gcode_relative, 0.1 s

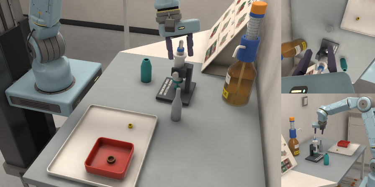R 566 -139 193, 22 -27 -94, -90 -44 -9, 44. Camera 664 -800 544, -22 78 -59, 96 28 0

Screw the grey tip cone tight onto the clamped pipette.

G91 G1 X1.4 Y-6.4 Z-8.4 A2.5 B1.7 C-2.5 S44.4
